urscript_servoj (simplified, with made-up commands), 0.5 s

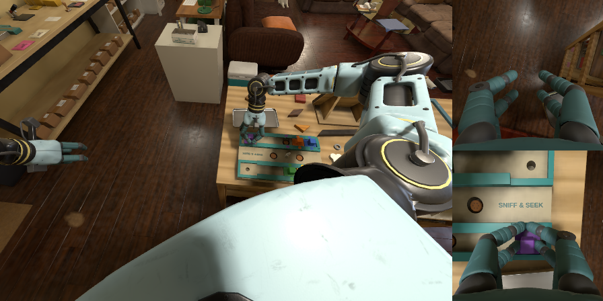R joints 86 68 -109 104 -79 75 154, 376 -291 64, -28 18 -94, 54 84 0, 0, tips 19 -10 128, 19 6 127, -19 17 131, -19 -18 130. L joints 104 69 -114 106 -98 54 -68, 542 301 165, 40 -13 -90, -31 -95 0, 32, tips 19 24 131, 19 -23 131, -19 -24 131, -19 24 131. Torso joints 823. Base. Camera 111 -30 605, 43 -23 -88, -47 -88 0
right: servoj([1.4923, 1.1836, -1.9108, 1.8084, -1.3732, 1.3085, 2.6889])
right: rq_move(255)
right: set_thumb([0.019, -0.010, 0.128])
right: set_index([0.019, 0.006, 0.127])
right: set_middle([-0.019, 0.017, 0.131])
right: set_ring([-0.019, -0.018, 0.130])
left: servoj([1.8107, 1.1962, -1.9926, 1.8467, -1.7030, 0.9402, -1.1936])
left: rq_move(183)
left: set_thumb([0.019, 0.024, 0.131])
left: set_index([0.019, -0.023, 0.131])
left: set_middle([-0.019, -0.024, 0.131])
left: set_ring([-0.019, 0.024, 0.131])
set_torso([0.823])
set_base([0.000, 0.000, 0.0000])

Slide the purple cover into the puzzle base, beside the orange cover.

right: servoj([1.4887, 1.2343, -1.9145, 1.8277, -1.3831, 1.3133, 2.6602])
right: rq_move(254)
right: set_thumb([0.019, -0.009, 0.128])
right: set_index([0.019, 0.005, 0.127])
right: set_middle([-0.019, 0.005, 0.126])
right: set_ring([-0.019, -0.007, 0.127])
left: servoj([1.8105, 1.1948, -1.9924, 1.8451, -1.7023, 0.9403, -1.1940])
left: rq_move(182)
left: set_thumb([0.019, 0.025, 0.131])
left: set_middle([-0.019, -0.025, 0.131])
left: set_ring([-0.019, 0.025, 0.131])
set_base([0.000, 0.000, -0.0001])
